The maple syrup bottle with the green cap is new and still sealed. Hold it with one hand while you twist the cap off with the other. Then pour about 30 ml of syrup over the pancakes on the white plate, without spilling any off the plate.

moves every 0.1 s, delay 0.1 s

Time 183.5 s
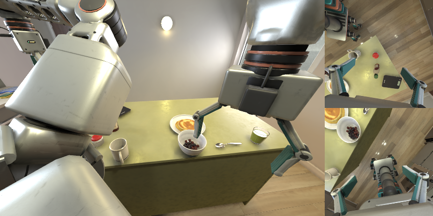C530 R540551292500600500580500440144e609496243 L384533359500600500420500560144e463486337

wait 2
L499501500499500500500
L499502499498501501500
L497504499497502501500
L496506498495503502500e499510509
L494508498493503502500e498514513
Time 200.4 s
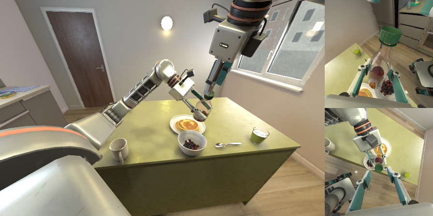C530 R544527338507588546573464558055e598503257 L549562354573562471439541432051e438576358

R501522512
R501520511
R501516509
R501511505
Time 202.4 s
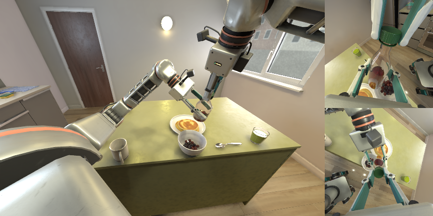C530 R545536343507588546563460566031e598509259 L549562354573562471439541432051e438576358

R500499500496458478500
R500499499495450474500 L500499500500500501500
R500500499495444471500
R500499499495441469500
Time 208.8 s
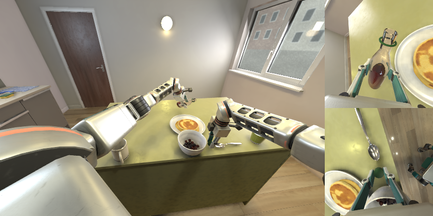C530 R574626365501599517499517401031e589549272 L551605455548577542471559425051e473561357

R500512501
L500498500
hold
hold
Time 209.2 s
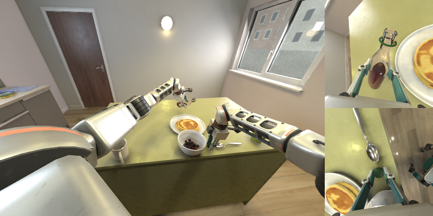C530 R574629365501599517499517401031e589551272 L551605455548577542471559425051e473561357

hold
R500501500500500500525 L500500500501501500500
L500500500502503501500
L499502500505506502500
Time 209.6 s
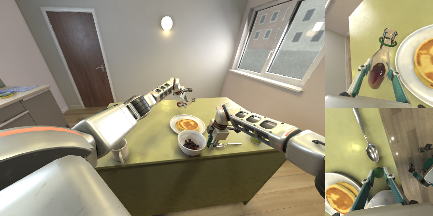C530 R574629365501599517499517401031e589551273 L551605455548577542471560425051e473561357

L499502500507509503500
R499497498 L498504500510511504500
R499491498 L499504501512513504500
R499479495 L499505501514514504500e485520501
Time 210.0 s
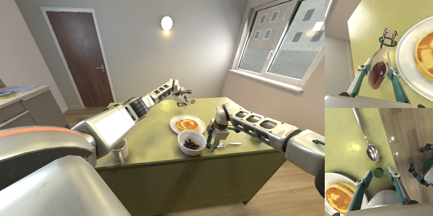C530 R574629365501599517499517401056e589550272 L550606456550575544460565435051e469564358

R500466492 L498505501514515505500
R500455486 L498504501515515505500
R499448480 L498504501515515505500
R498445474 L498506501515514505500
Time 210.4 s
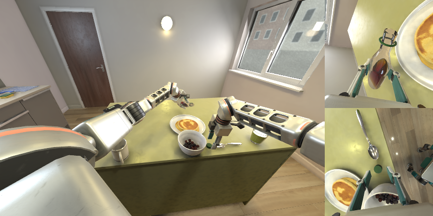C530 R574616362502598517499517402056e596541270 L550609456553570547447571454051e465570358

R497444470 L498505501515514505500
R497446468 L499505500515513506500
R498451470e524469479 L498505501515513506500
R498462476e517478484 L499505500514512506500
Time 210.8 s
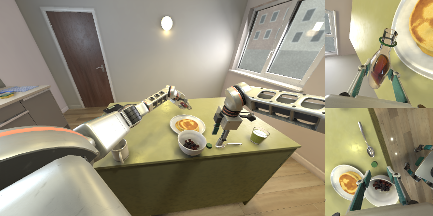C530 R573601353502598518499518402056e603530265 L550610456556566550438573472051e461573358

R499474484e510485489 L499504501512511505500
R499486491 L499503501509508504500
L498502501506505503500
L499500500504503501500
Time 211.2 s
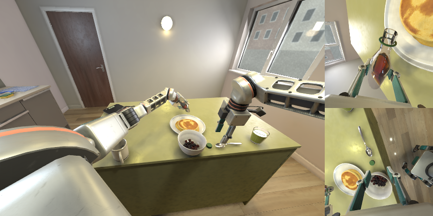C530 R573592348502598517499517402056e608523260 L549612457558563552431572490051e458576357

hold
hold
hold
hold
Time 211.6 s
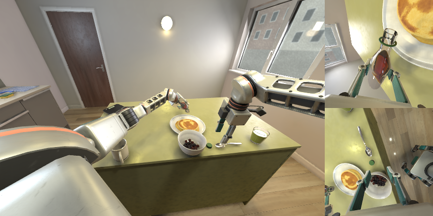C530 R573592348501599517499517401056e607523260 L549612457559562552431572492051e458576357

hold
hold
hold
L501499499502501500500
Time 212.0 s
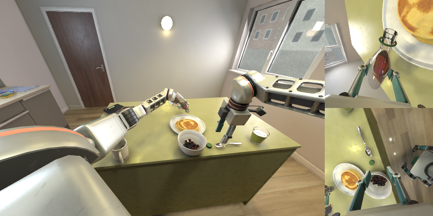C530 R573592348501599517499517401056e607523260 L549612457559562552431572492051e458576357

L502499499504502500500
L504499499507504501500
L505499500509506501500
L505498500510506501500
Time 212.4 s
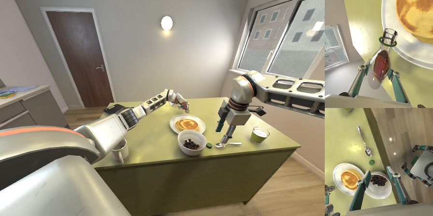C530 R573592348501599517499517401056e607523260 L550612457560559553430572499051e457578357

L504498500508505500500
hold
L501499500503501500500
hold
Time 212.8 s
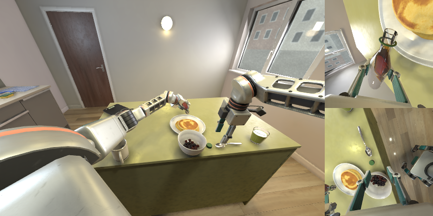C530 R573592348501599517499517401056e607523260 L551612457563555555431572507051e456579356

hold
hold
hold
hold
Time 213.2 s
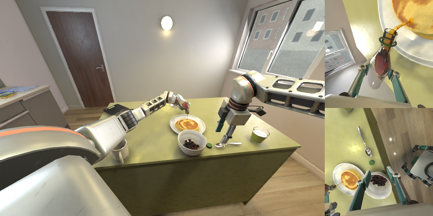C530 R573592348501599517499517401056e607523260 L551612457562555555430571507051e456580356

hold
hold
hold
hold
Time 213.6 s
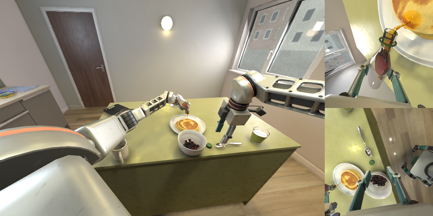C530 R573592348501599517499517401056e607523260 L551612457562555555430571507051e456580356

hold
hold
hold
hold
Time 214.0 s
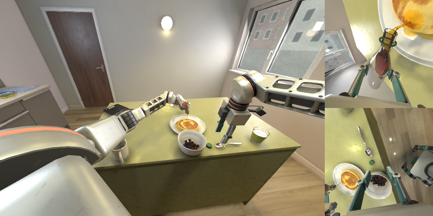C530 R573592348501599517499517401056e607523260 L551612457562555555430571507051e456580356

hold
hold
hold
hold
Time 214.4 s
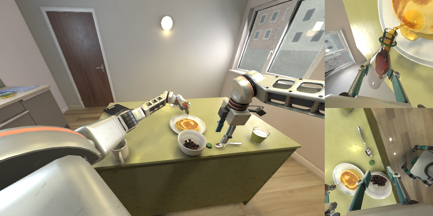C530 R573592348501599517499517401056e607523260 L551612457562555555430571507051e456580356

hold
hold
hold
hold
